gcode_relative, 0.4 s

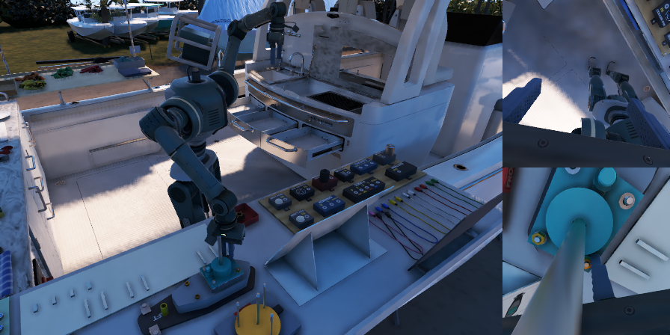R 377 -554 90, 1 0 -100, -100 -8 -1, 14. L 312 276 535, 0 0 -100, 0 -100 0, 110. Base. Camera 689 -1257 865, -27 82 -51, 95 31 0

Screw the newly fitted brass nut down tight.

T1 G91 G1 X0.7 Y0.4 Z0.0 A-0.3 B0.1 C-13.8 S23.1
